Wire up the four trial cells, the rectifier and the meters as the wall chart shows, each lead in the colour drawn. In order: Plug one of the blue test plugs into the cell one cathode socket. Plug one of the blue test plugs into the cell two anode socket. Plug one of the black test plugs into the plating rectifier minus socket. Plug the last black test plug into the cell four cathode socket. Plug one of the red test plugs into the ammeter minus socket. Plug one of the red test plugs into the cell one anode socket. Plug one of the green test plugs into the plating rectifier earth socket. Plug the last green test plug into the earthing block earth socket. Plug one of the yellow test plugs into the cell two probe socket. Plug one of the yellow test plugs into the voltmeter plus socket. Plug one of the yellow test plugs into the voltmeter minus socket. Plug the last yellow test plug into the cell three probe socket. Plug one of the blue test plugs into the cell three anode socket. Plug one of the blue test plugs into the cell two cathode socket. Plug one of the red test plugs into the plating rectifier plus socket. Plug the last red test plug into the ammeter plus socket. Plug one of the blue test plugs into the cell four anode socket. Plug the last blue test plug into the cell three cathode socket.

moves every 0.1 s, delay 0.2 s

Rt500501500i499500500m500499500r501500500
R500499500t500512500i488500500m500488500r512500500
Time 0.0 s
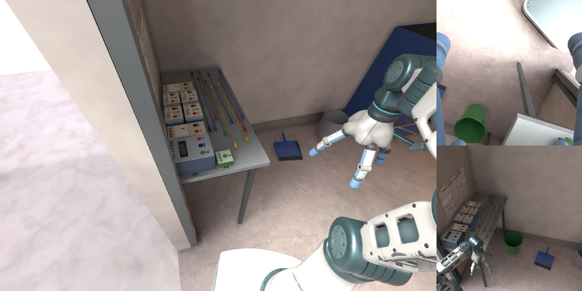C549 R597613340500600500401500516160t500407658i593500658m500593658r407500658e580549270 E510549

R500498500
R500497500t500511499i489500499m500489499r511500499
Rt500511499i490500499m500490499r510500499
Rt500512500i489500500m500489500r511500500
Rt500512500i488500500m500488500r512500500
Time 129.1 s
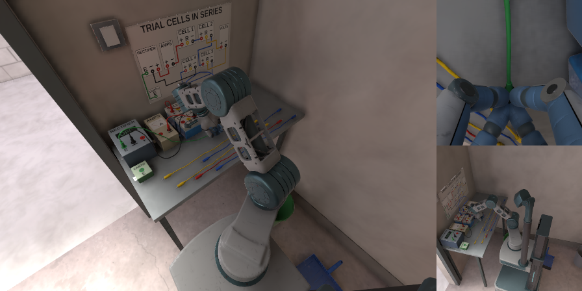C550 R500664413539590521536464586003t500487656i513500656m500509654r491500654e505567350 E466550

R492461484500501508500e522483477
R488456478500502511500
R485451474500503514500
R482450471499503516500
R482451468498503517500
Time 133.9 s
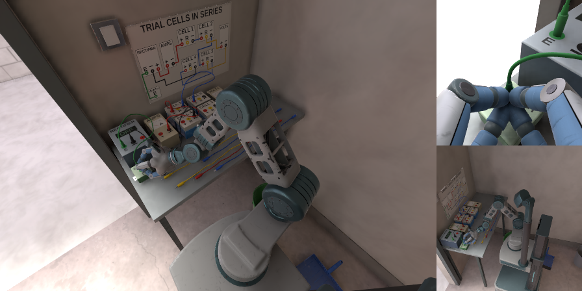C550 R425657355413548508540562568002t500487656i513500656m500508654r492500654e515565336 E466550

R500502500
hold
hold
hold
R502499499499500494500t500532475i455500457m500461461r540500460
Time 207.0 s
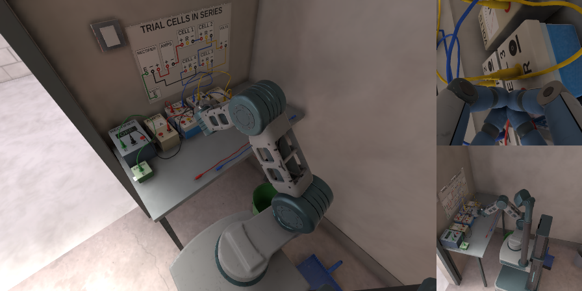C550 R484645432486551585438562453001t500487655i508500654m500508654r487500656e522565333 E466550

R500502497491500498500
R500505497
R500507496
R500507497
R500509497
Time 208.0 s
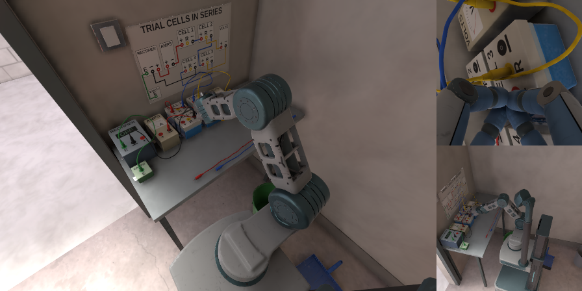C550 R483646431488563576439556444002t500487655i508500654m500508654r487500656e524563335 E466550

hold
R500509497
R500510497
R500507498
R500504499498500500500
R500502499499500500500
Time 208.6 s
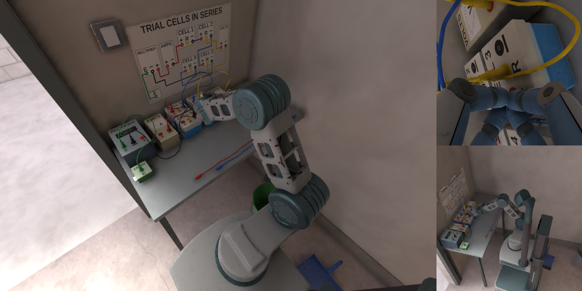C550 R483647431488563577439556444002t500487655i508500654m500508654r487500656e523563335 E466550

R500500500500500500500i457500455m500458456r548500452
Rt500526482i466500470m500466470r539500467
Rt500509495i488500492m500489492r517500490
Rt500496501i508500502m500508502r497500500
Rt500494502i510500503m500510503r494500501
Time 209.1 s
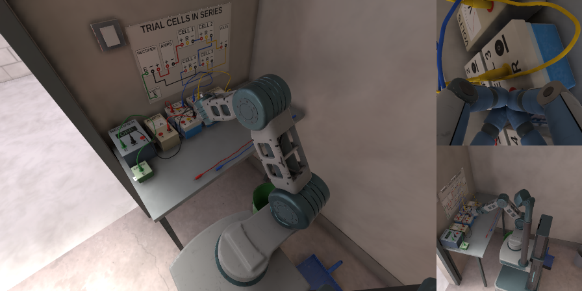C550 R484647431488563577439556444002t500487656i508500655m500508654r487500656e524563335 E466550

Rt500494503r494500502
Rt500494502r494500502
R499499501i503500501m500503501
R499498501i503500501m500503501r497500501
R500497500t500501500r501500500
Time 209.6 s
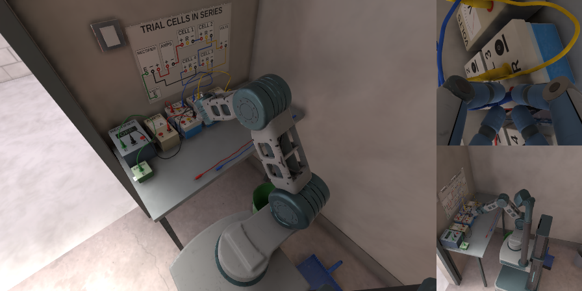C550 R484647431488563576439556444018t500480658i517500657m500517657r480500658e524563335 E466550

R501496499t500500499i503500500m500503500r499500499
R501494492500501501500
R502491485499502502500r499500500
R503484479497507506500
R505479476494513510500
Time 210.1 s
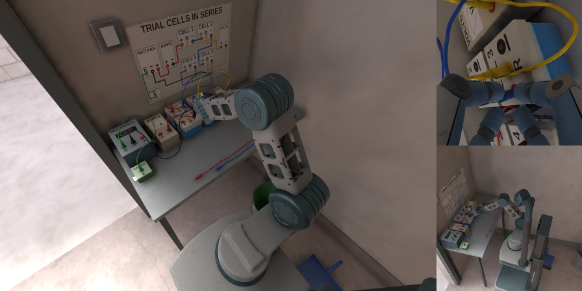C550 R484645430488563576438555444022t500479657i521500657m500520657r479500657e524562333 E466550

R508476479492519515500
R514477485491524519500
R525482497490530521500
R536489507489534522500e512501500
R543496516490536522500
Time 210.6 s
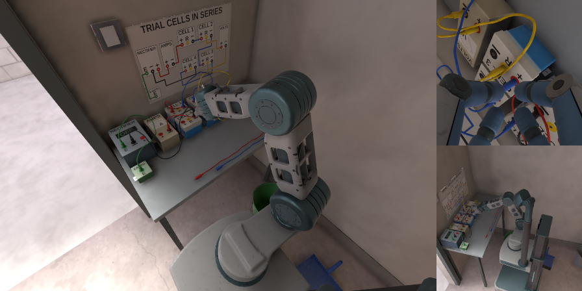C550 R489634419494570571412530463023t500479657i521500657m500521657r479500658e531556324 E466550

R548500520492537522500
R549503524493537520500
R551504525494538518500
R550505525496539517500
R550506525497540516500
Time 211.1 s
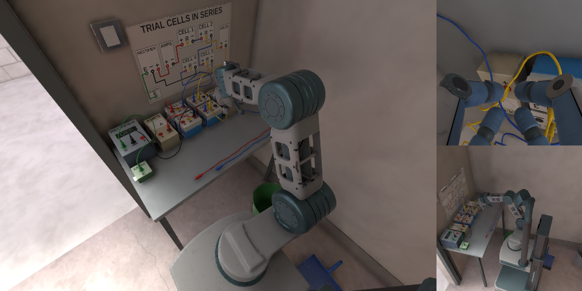C550 R514633428508582557404491527023t500479657i521500657m500521657r479500658e536557329 E466550

R550508525499541514500e504517530
R550509525500541513500e504521534
R550510525501541511500
R549511525502542510500
R549514525504542508500
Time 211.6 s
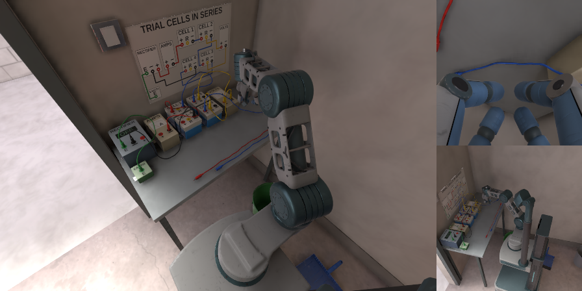C550 R541637442522588542454472584023t500479657i521500657m500521657r479500658e538565345 E466550

R549515524505541506500
R546516522505539504500
R540518519506535503500
R532522514506528501500
R526524509505521500500
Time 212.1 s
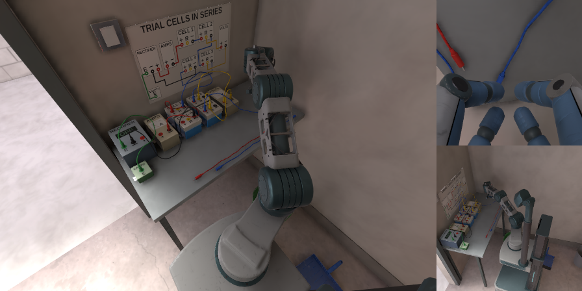C550 R566645454535590525527465590023t500479657i521500657m500521657r479500658e538579367 E466550

R518522505503514500500
R511517503502508499500
R505509501
R501502501501501499500
Re500504500
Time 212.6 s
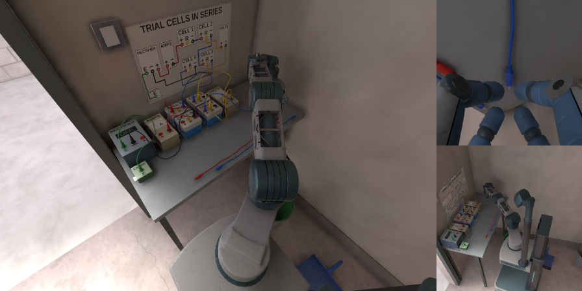C550 R577656457541589519552460575023t500479657i521500657m500521657r479500658e537591379 E466550

hold
hold
R505501500
R509503501
R514506503
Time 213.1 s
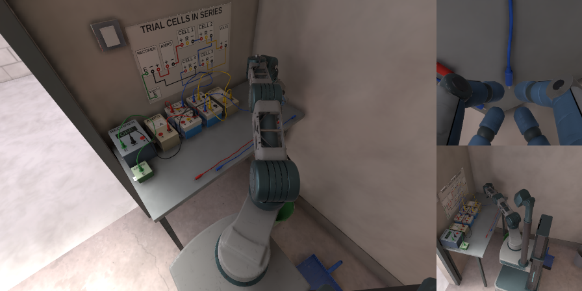C550 R577656458541589520553459575023t500479657i521500657m500521657r479500658e537593379 E466550

R515508503
R510510503499499500500
R505512503
R500514503500500500500
R500514502
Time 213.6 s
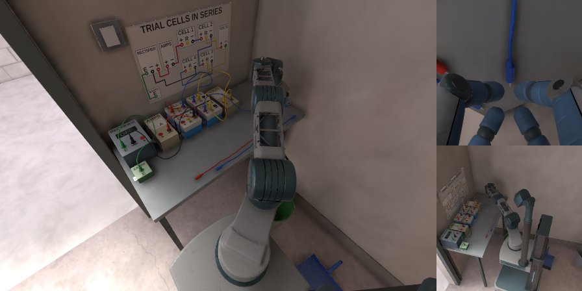C550 R583660459541589519552460575023t500479657i521500657m500521657r479500658e539596381 E466550

R500512501
R499510502t500504500i495500500m500496500r505500500
R500507501
R500505501t500504500i495500500m500496500r506500500
R500503500t500499500i499500499m500499500r502500499
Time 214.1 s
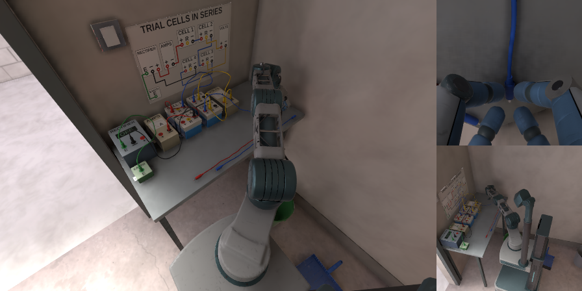C550 R583667460541589519552460575019t500481657i519500657m500519657r481500658e540600382 E466550

R500502500t500504499i494500497m500494498r507500497
R500502500t500508496i487500494m500487494r513500493
Ri489500495m500489495r511500495
R500502501t500504498i493500497m500495498r504500498
R501503500m500496498r504500498
